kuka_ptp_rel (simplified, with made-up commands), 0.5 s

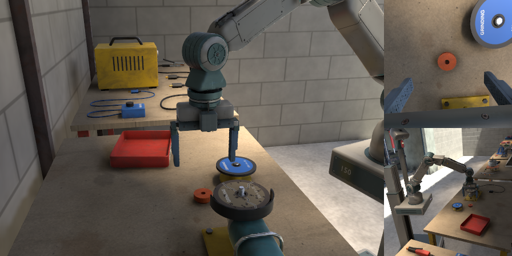R joints 27 37 30 86 -19 62 -67, 619 -75 109, 0 0 -100, -96 28 0, 110. Torso joints 449. Camera 918 487 424, -40 -84 -36, -90 43 -1

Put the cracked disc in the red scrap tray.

PTP_REL {A1 -8.84, A2 -2.61, A3 1.15, A4 -1.37, A5 1.23, A6 3.79, A7 8.88}
